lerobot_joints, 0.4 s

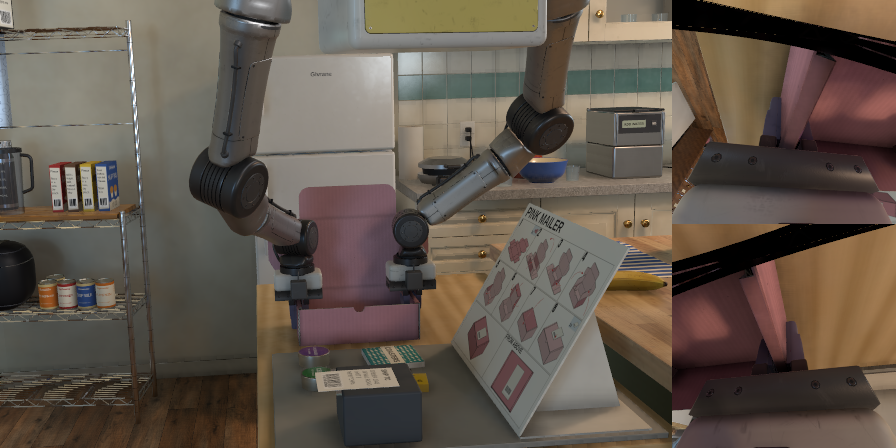R joints 38 20 -100 73 43 -55 84, 356 -101 38, 0 0 -100, -19 -98 0, 9. L joints 15 12 -46 64 21 -68 25, 399 124 31, 0 0 -100, -19 -98 0, 11. Torso joints 687. Base. Camera -1168 486 506, 95 -27 -17, -28 -96 -3
{"right_j1.pos": 38.3, "right_j2.pos": 20.4, "right_j3.pos": -100.0, "right_j4.pos": 72.8, "right_j5.pos": 43.5, "right_j6.pos": -54.6, "right_j7.pos": 83.5, "right_grip.pos": 10, "left_j1.pos": 15.1, "left_j2.pos": 11.7, "left_j3.pos": -46.1, "left_j4.pos": 64.4, "left_j5.pos": 20.5, "left_j6.pos": -67.9, "left_j7.pos": 25.0, "left_grip.pos": 11, "t1.pos": 686.9, "forward.pos": 0.0, "left.pos": 0.0, "turn_left.pos": 0.0}

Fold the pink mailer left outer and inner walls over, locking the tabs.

{"right_j1.pos": 38.3, "right_j2.pos": 20.4, "right_j3.pos": -100.0, "right_j4.pos": 72.8, "right_j5.pos": 43.5, "right_j6.pos": -54.6, "right_j7.pos": 83.5, "right_grip.pos": 8, "left_j1.pos": 15.2, "left_j2.pos": 11.6, "left_j3.pos": -46.2, "left_j4.pos": 64.2, "left_j5.pos": 20.6, "left_j6.pos": -67.9, "left_j7.pos": 24.8, "left_grip.pos": 0, "t1.pos": 686.8, "forward.pos": 0.0, "left.pos": 0.1, "turn_left.pos": 0.0}
